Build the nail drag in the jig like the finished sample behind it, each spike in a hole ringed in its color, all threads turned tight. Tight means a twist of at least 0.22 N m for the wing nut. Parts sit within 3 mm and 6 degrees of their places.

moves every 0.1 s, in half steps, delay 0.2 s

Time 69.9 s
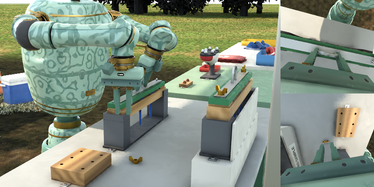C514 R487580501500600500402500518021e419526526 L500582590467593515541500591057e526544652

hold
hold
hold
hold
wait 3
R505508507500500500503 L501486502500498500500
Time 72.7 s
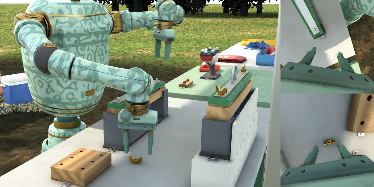C514 R498615513500600500402500518061e429545533 L524565652494600502452495588070e540522721

L523530567499484496500
R500500500 L515520541500494497500
L506508518
hold
hold
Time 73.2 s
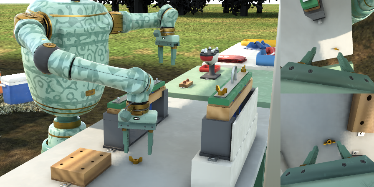C514 R498615513500600500402500518061e429545533 L531573672500600500436500577070e530526744

hold
R491514501500502500500
R485530503500504500500
R487534502
R494528502
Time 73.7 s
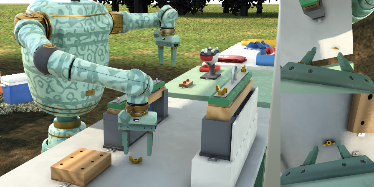C514 R498616513500600500402500518061e429546533 L531573673500600500436500577070e529526744

hold
R500504500
hold
hold
R498500501500500500460
R498500501500500500460
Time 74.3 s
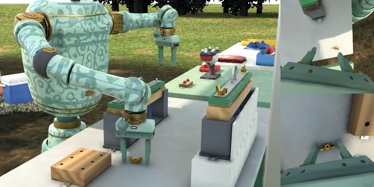C514 R496622513500600500402500519061e428549533 L531573673500600500436500577070e529526744

R498498501500500500460
R500498500500500500490
R500494500500500500490
R500474503500500500490
R498446504
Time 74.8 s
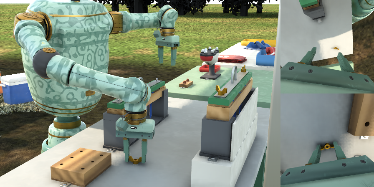C514 R496622513500600500402500519041e428549533 L531573673500600500436500577070e529526744

R493420515
R488406528e471460479
R481402543
R477408553503498500500
R474414563
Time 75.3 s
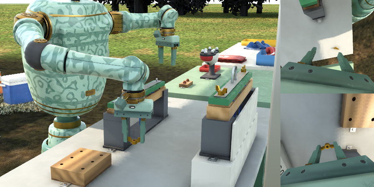C514 R495605517500600499402501520041e424541529 L531573673500600500436500577070e529526744

R474420570
R470422575
R470426578
R469430576501498502500
R471436572
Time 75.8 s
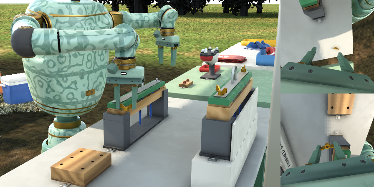C514 R488583535501600500402501519041e416531525 L531573673500600500436500577070e529526744

R477452558
R485468540
R492490523
R496504512
R499508506
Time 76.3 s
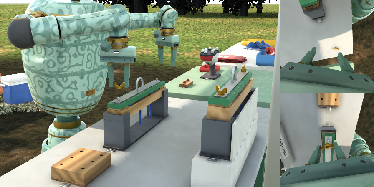C514 R482571549501600501402500518041e414525525 L531573673500600500436500577070e529526744

hold
R498500501
hold
R499504498
R498522497
R495540496
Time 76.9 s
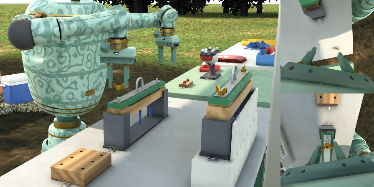C514 R482572550500600501402500518041e414526525 L531573673500600500436500577070e529526744

R496538498
R499522498
R500514500
R498514501
R498510501
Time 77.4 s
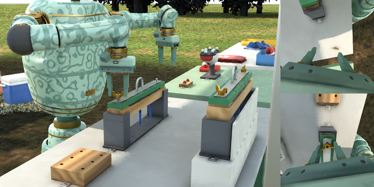C514 R482580550500600501402500518041e413529525 L531573673500600500436500577070e529526744

R500504500500508500500
R500502500501544502500e500518500
R500502500501582502500
R499502498500604500500
R499502498500610500500
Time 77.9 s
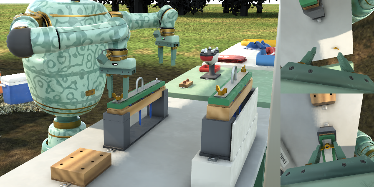C514 R482581550500600501407500538041e413531525 L531573673500600500436500577070e529526744

R499502498500610503500
R499502498500610503500
R499502498501610502500e503530505
R499502498501604502500
R499502498501568502500
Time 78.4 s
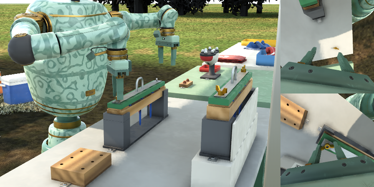C514 R482581550501600500479500598041e413537525 L531573673500600500436500577070e529526744

hold
R499502498500506500500
hold
hold
R499502498500500500513
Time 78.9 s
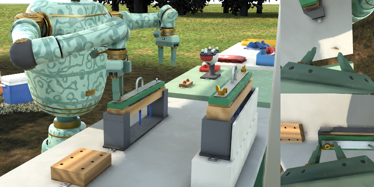C514 R482581550501600500518500598041e414541526 L531573673500600500436500577070e529527744

hold
hold
hold
R495498503
R478492513501500502500
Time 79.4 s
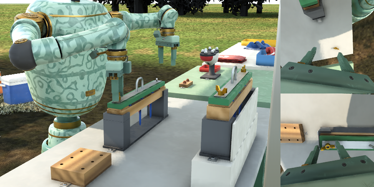C514 R481582550501600500518500598054e414541526 L531573672500600500436500577070e529527744

R465486530
R482488557500498503500
R512496575500494503500
R547500552501492502500
R565500512502492499500
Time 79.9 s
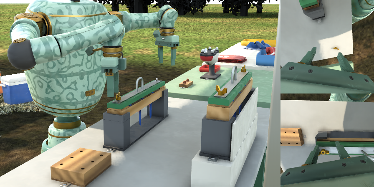C514 R478580558500600500517500598054e413541526 L531573673500600500436500577070e529527744

R555500473502492499500e531480510
R530500452499490498500
R486498449499490498500
R451500462499492498500
R430500491500492500500
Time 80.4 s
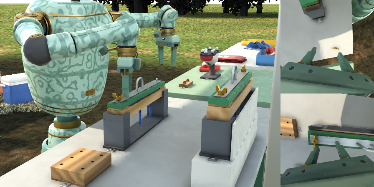C514 R489580556499600500509500600054e423538529 L531573673500600500436500577070e529526744

R429500524500492500500
R460498548500492500500
R501498553501492502500
R543500540501492502500
R566500517500492500500
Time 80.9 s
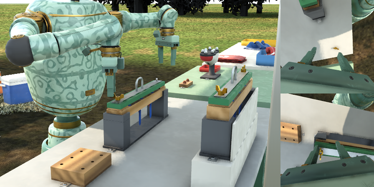C514 R476580559501600500502500600055e412538525 L531573672500600500436500577070e529526744

R562500483500490500500
R537500456500490500500
R494500447502492499500
R455500454500492497500
R430500481499492498500
